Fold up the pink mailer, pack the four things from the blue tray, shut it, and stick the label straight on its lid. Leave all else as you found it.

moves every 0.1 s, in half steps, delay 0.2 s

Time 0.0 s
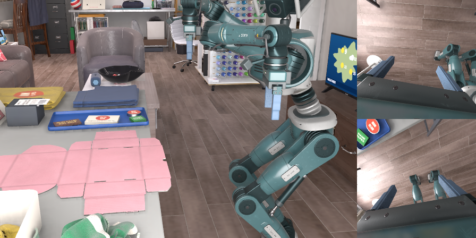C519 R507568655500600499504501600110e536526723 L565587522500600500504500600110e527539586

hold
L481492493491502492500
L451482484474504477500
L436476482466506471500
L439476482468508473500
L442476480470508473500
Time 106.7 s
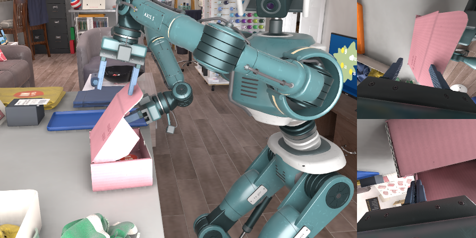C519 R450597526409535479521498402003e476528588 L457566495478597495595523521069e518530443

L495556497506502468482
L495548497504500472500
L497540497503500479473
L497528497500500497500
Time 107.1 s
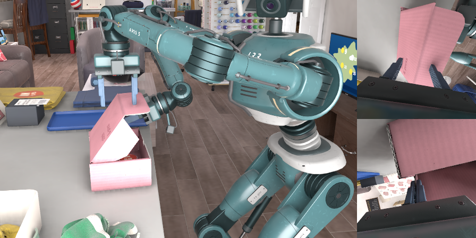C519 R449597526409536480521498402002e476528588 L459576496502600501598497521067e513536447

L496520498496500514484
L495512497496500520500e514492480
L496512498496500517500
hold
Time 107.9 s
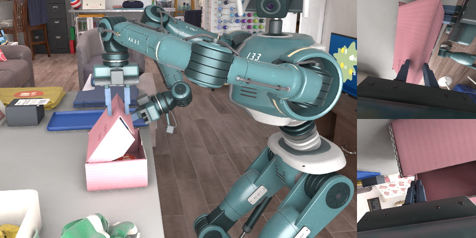C519 R449597526409536481520499402002e476528588 L458581495500600500598500521034e514537446

L500508500500500500500
hold
hold
hold
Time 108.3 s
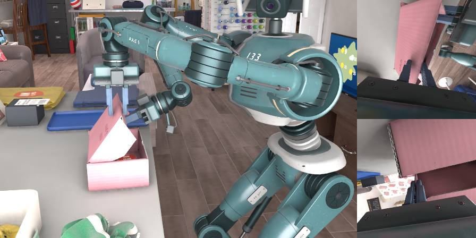C519 R449597526409536481520499402002e476528588 L458581495498600499598502521026e514537446

R500498500499500501514
hold
L500508500
R500502500
R507504502
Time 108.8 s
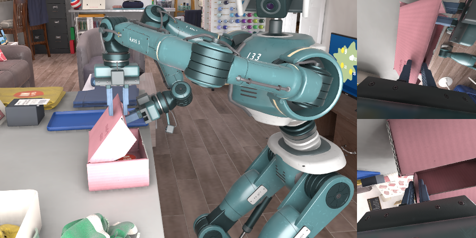C519 R449596526408535481520498402016e476527588 L458581495498600499598502521026e514537445

R527506506500498506500e501502480
R545506508500496508500
R550502511501498504500
R540500521
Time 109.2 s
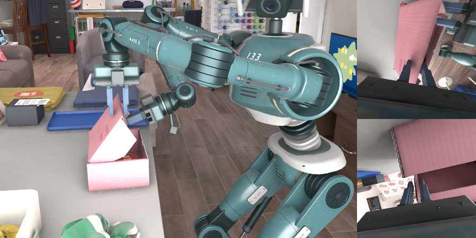C519 R453597527408533479521499402016e476528586 L458581495498600499598502521026e514537445

R516498542
R493492555506498500514e504476547 L501510499500500503500
R477480547523492501500e518450551 L508520500496500517500
R464468540544484504500e536428556 L517532501493500528500
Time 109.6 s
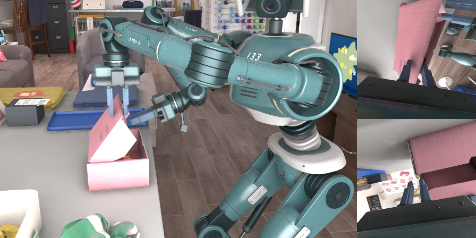C519 R459596535408532479522501403020e476526589 L458582495497600499598503521026e514537445

R445454552563476505500e553422592 L521542503491500538500
R434452570571474504500e552452636 L521548503490498543500
R434466588562476504500e544500664 L521550503490498546500
R435484595551480503500e541540664 L517548501490500543500
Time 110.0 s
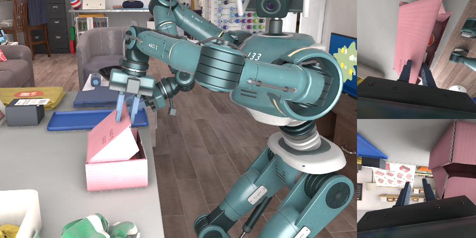C519 R448587547410538480536542417030e486513610 L463589496470595493593531520026e520538436

R428498594541482504500e541568648 L511542501492500536500
R417506590537484505500e541580624 L510532502496500517517
R407508588535486503500e538576594 L515518502502502487500
R402508585535488503500e531570568 L522508504508502466526
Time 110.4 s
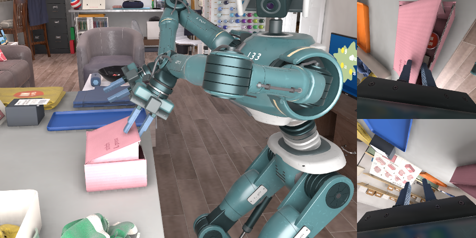C519 R432585569411542482544567441030e495525642 L467597497446584488582555518031e522541433

R400506583534488505500e523564549 L522508504509502459500
R403506584532486503500e515552532 L522516504508502461517
R402506585534486505500e506542519 L521526505506500462500
R400510581535486503500e491534502 L514530504506500468500
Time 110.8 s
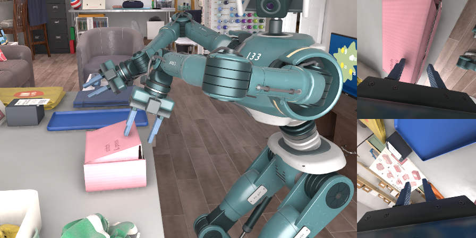C519 R413587586412545484547579461030e500537652 L471599498467594493592534519062e522541433

R401520572538486504500e475530487 L508532503504500475500
R412528552537486505500e466526477 L503528500504500483500
R433536524532488503500e461526471 L501522499
R456532502524490503500e470520476 L501508499
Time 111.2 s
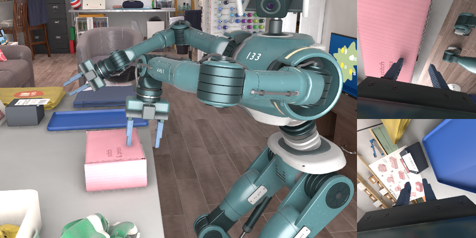C519 R389591605412547488548588492030e497546652 L473606498489599497597512520066e519546435

R479520495e481514485 L502492493
Re496502496 L497468487503500500500
R500500497501500501500 L481440479512500508500
L464434468525500513460
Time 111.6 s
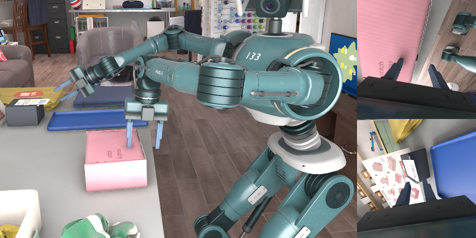C519 R383596605412547490547588504030e493548649 L473603497489599499597511520066e520545434

L439444461540498512460
R501500499 L425456457549498513460
L419458454553500514460
R500500500 L427462458549500516460e523534477
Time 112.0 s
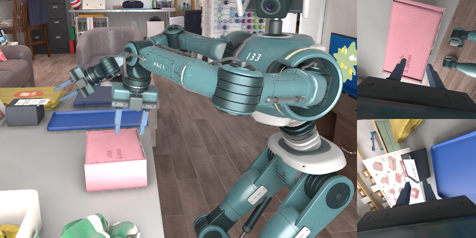C519 R383596605412546490546589504030e492548649 L463591490481596521596514524048e526546427

L444472467536498511465e513522488
L464482481522498507500
L486492494510500505500
hold
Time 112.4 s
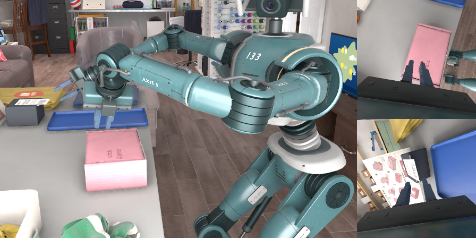C519 R383596605412547490546589504030e492548649 L448584482472582551594514530008e531554423

L500500500500500500500
hold
hold
R487508503e495516497
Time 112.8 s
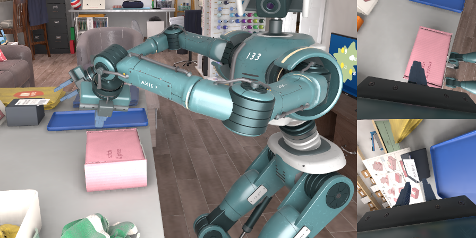C519 R383596605412547490546589504030e492548649 L448583482471581552594514530000e531554422

R471518507498500504500e485528489
R457526509498500507500
R451524508500498508500
R454518503
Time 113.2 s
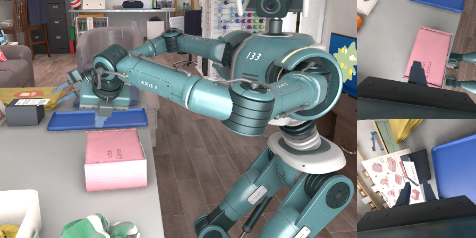C519 R378599606411544490544590504030e490553646 L448583482471581552594514530000e531554423

R463512498501500501496
R475506496500500500500
R486502499500500500496
R492494500
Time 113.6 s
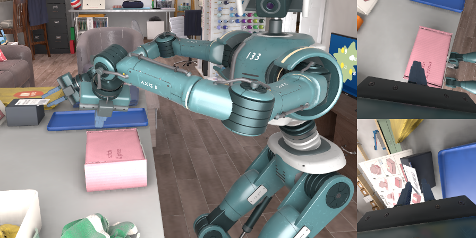C519 R369602606410542489542591504026e484555640 L448583482471581552594514530000e531554423

R493490498500500500496
R497490500
R499496501500500500496
hold
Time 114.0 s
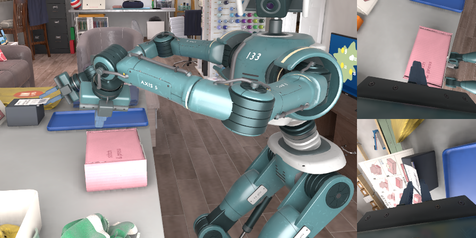C519 R368601606410542489542591504018e483554639 L448583482471581552594514530000e531554423

R500500500500500500496
hold
R501500501500500500497
hold
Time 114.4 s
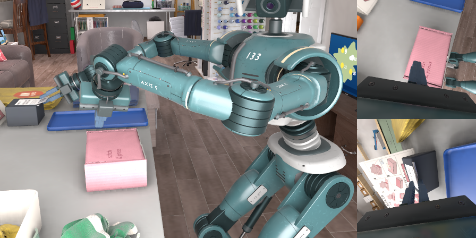C519 R368601606410542489542591504010e483554639 L448583482471581552594514530000e531554423

R500500500500500500497
hold
R500500500
R500490500
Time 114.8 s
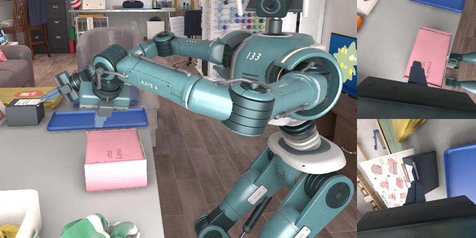C519 R368601606410542489542591504000e484554639 L448583482471581552594514530000e531554423

R503474500
R510460502
R521452503e523480525
R544438498500500497500e535474539
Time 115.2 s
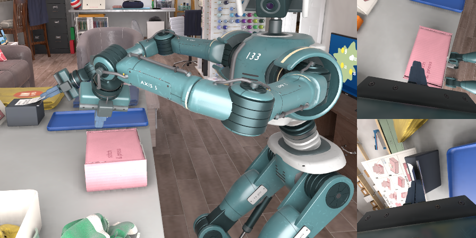C519 R368597607410542489542591504000e484552639 L448583482472581552594514530000e531554423

R566426493500500494500
R584440468500498494500
R590470442502498496500
R591486422502498496500
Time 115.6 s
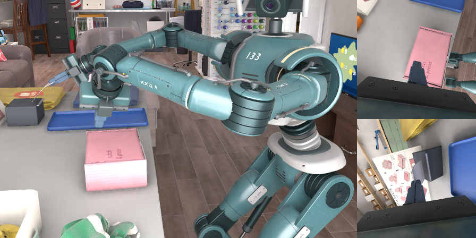C519 R382582604412545488545589504000e494545649 L448583482471581552594514530000e531554423

R594492411500498497500e507494505
R595496408500496500500e498490494
R592498408500496500500e489488488
R592498408500496497500e480484478 L500500500
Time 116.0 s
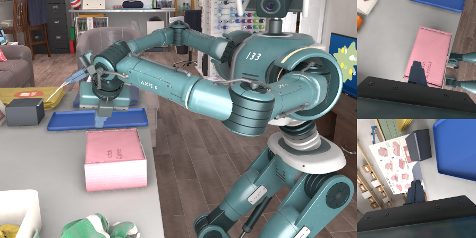C519 R403579585412546487546589506000e496544651 L448583482472581552594514530000e531554423

R595498405e470478463
R593498409501498499500
R592498410501496499500
R592500410500496497500e457470428
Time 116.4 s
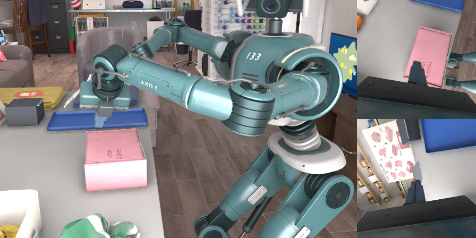C519 R423579564413547485547588507000e490540644 L448583482471581552594514530000e531554423

R593498409e456458408
R590496409501498499500e459452394
R586498407501496499500e464462385
R567502400e469478375
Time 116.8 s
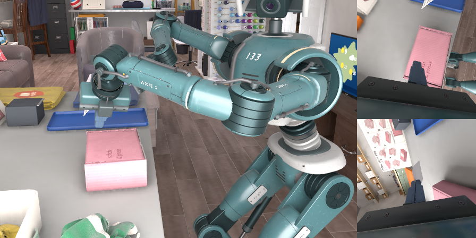C519 R444578544414548483548588508000e481532624 L448583482471581552594514530000e531554423

R546506392500498497500e476490371
R525510381500496497500e486500370
R511514380
R504512405
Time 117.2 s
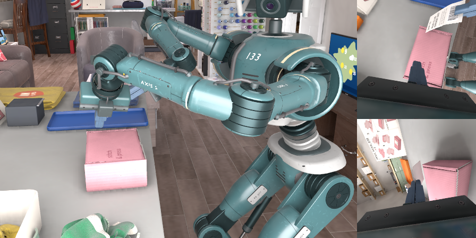C519 R455579519415550482549587510000e475529596 L448583482471581552594514530000e531554423

R502508436
R500502470
hold
hold
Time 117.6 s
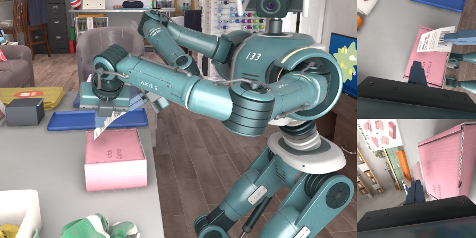C519 R456581504415550481549587510000e476531581 L448583482471581552594514530000e531554423

R499500501500498500500
hold
R499502499 L499502501
R496516498 L497506511
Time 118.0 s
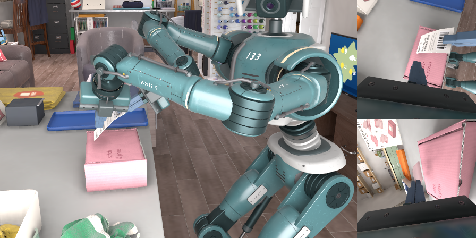C519 R456581505416550480549587510000e476531582 L448583482471581552594514530000e531554423

R493534498500502500500 L493512522
R500542500 L485522537
R511544503 L480530550
R520544504 L480530555
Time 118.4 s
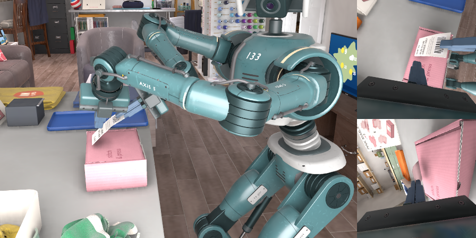C519 R455587504415550481549587510000e475535580 L446586486472581552594514530000e528555425

R521544505 L481528554
R520536504 L485524540
R517530504 L488520529e482502519
R510516502 L491530526500500500500e486506515
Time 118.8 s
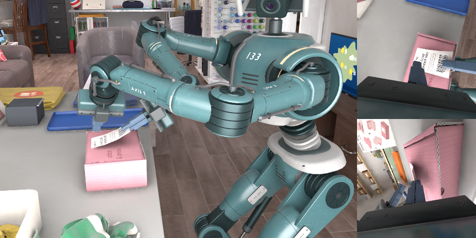C519 R459596505415550481549587510000e474538577 L443592497472581552595514529000e523557429

R503506500 L493544528e486514515
R500502500 L496546520
L500534506
L501524499
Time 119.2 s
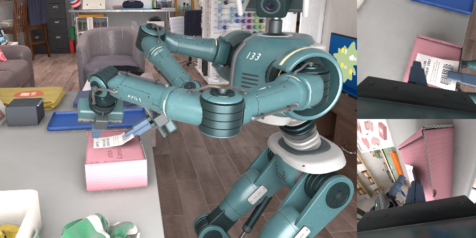C519 R461599505415550481549587510000e474541576 L441600503472581552595514529000e519559433

L501520499
L500520500
R500500500500500500514
R500496500
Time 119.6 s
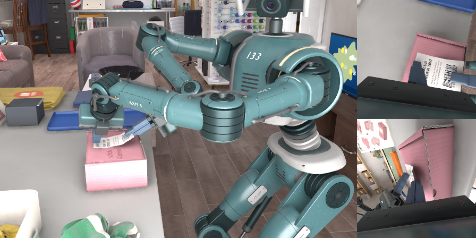C519 R461599505415550481549587510000e474541576 L441602503471580552594515530000e520562433

R500492500
R507490502
R515490505 L500518500
R522488510500500497500 L501498499
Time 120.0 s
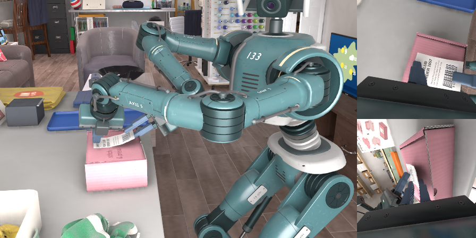C519 R462597506415549481548587510014e474540576 L441602503471580552594515530000e520562433

R524484518502500496536 L508480500
R519478545502500490500 L536478508
R506472573504500483500 L559494512
R486476593505500479500e497472617 L543522510e520502477
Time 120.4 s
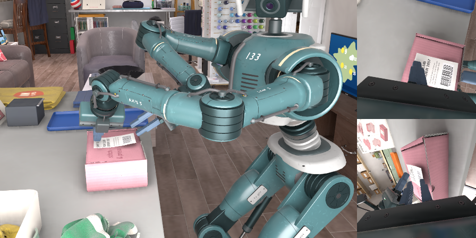C519 R466593511417553481552585510028e474537580 L444600504472581552594514530000e521560431

R473482605506502476500 L514540504
R467482610506502473500 L500530500
R465482608507500472500 L500518500
R463484605506500473500 L503498500
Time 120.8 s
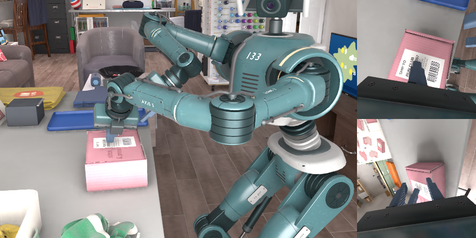C519 R462588534428568484566574513050e475533610 L450603505471580552594515530000e524561428

R464482599504500475500 L510478502
R476484578504500480500e547510586 L535476509
R484488554503500489500e534504550 L559494512
R491496526503500495500 L544526507
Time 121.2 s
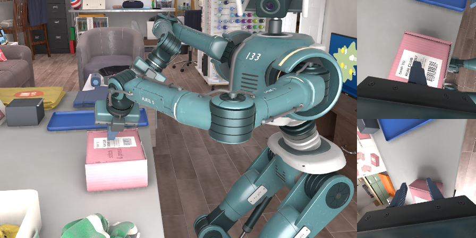C519 R455585555442580486579560516050e486536637 L453600506472581552595514529000e525560427

L515542502
L500530500
L500518500
L500494500
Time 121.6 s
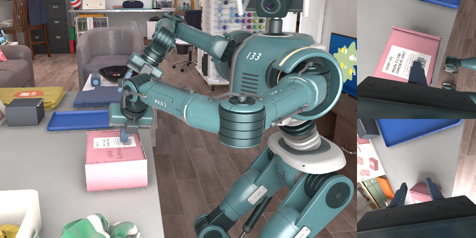C519 R454584558444582487580558517050e488536640 L459603507470580553594515530000e528561424

L502470496497500497540e497476500
L504458483499500499540
L510464467500500500540
L516462440500500500538
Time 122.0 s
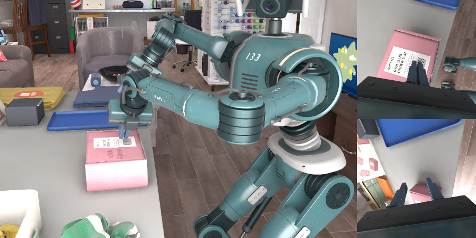C519 R454584558444582487580558517050e488537640 L460598505472581552595514530012e529558424

L523452421
L526448412
L527448409e561482467
L527448409
